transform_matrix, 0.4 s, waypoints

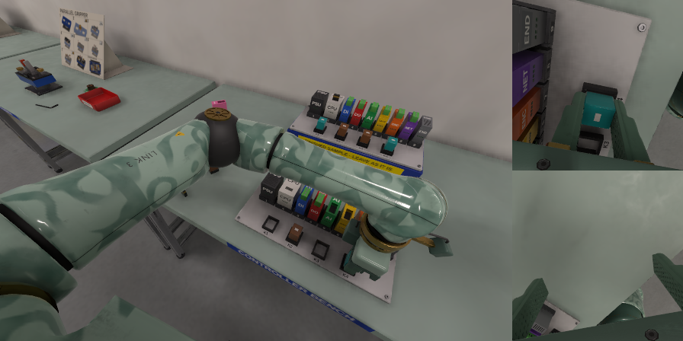R 452 -469 250, 0 0 -100, -70 -71 0, 110. L 382 -98 36, 0 1 -100, -99 16 0, 27. Base. Head 22 47. Camera 157 30 481, 64 26 -73, 37 -93 0
right matrix: 0.709 -0.705 -0.001 0.452 -0.705 -0.709 0.004 -0.469 -0.003 -0.002 -1.000 0.250; gripper: 0.110
left matrix: -0.162 -0.987 0.004 0.382 -0.987 0.162 0.014 -0.098 -0.015 -0.002 -1.000 0.036; gripper: 0.027
base: 0.000 0.000 0.000
head: 0.381 0.813

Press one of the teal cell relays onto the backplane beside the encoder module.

right matrix: 0.709 -0.705 -0.001 0.452 -0.705 -0.709 0.004 -0.469 -0.003 -0.002 -1.000 0.251
left matrix: -0.162 -0.987 0.002 0.383 -0.987 0.162 0.014 -0.099 -0.015 0.000 -1.000 0.037; gripper: 0.040
